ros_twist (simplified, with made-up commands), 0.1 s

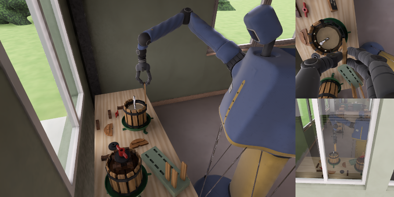R 734 -312 472, -4 -1 -100, -98 -18 4, 6, tips 0 -14 176, 15 13 178, -15 14 177. Base. Camera 471 882 1095, 17 -83 -54, -98 -18 -4

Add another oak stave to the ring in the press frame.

twist: {linear: {x: 0.006, y: 0.002, z: -0.083}, angular: {x: 0.00, y: 0.00, z: 0.00}}
gripper: {position: 0.000}
thumb: {thumb_x: 0.000, thumb_y: 0.000, thumb_z: 0.000}
index: {index_x: 0.000, index_y: 0.000, index_z: 0.000}
middle: {middle_x: 0.000, middle_y: 0.000, middle_z: 0.000}
cmd_vel: {linear: {x: 0.000, y: 0.000}, angular: {z: 0.00}}
